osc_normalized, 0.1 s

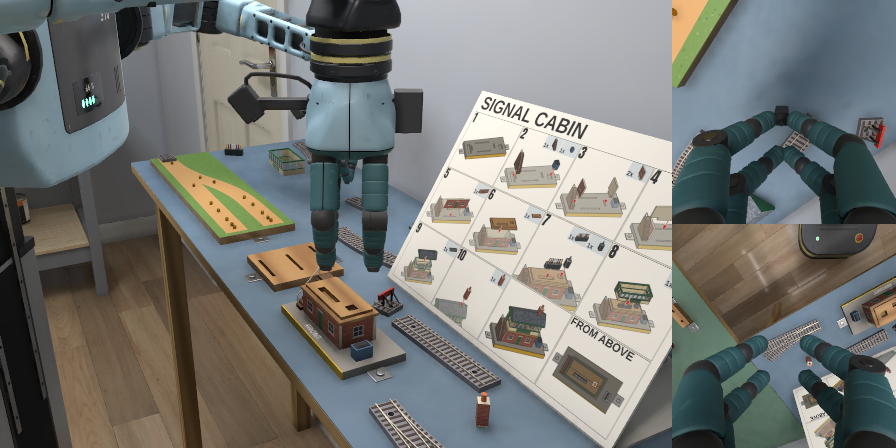R 442 -321 1092, 0 0 -100, 0 100 0, 27, tips 19 -22 131, 19 22 131, -19 22 131, -19 -22 131. L 403 361 929, 0 1 -100, 32 95 1, 7, tips 19 10 131, 19 -14 131, -19 -6 131, -19 6 131. Base. Camera 454 -816 1310, -4 92 -38, 100 5 -1

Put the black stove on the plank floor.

[0.002, -0.002, -0.001, 0.000, 0.000, 0.000, 0.52, 0.000, 0.000, 0.000, 0.000, 0.000, 0.000, 0.000, 0.000, 0.000, 0.000, 0.000, 0.000, 0.016, -0.170, 0.020, -0.003, -0.001, -0.065, 1.00, 0.000, 0.000, 0.000, 0.000, 0.000, 0.000, 0.000, 0.000, 0.000, 0.000, 0.000, 0.000, 0.000, 0.000, 0.000]
